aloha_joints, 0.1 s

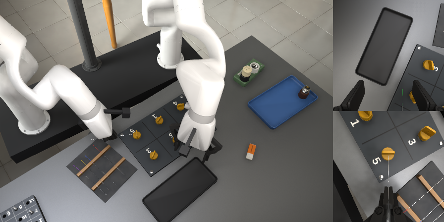R joints 34 -24 -1 157 11 30 -43, 366 -114 51, 19 24 -95, 92 -39 8, 1. L joints 28 12 -4 111 17 41 -47, 583 67 94, 19 -28 -94, -86 -51 -2, 89. Camera 908 -243 991, -46 30 -83, 53 85 1
[0.487, 0.216, -0.074, 1.940, 0.300, 0.713, -0.825, 1.00, 0.591, -0.413, -0.009, 2.748, 0.193, 0.523, -0.751, 0.01]

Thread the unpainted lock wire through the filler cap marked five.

[0.486, 0.216, -0.074, 1.940, 0.300, 0.713, -0.825, 1.00, 0.594, -0.396, -0.004, 2.735, 0.194, 0.516, -0.746, 0.00]
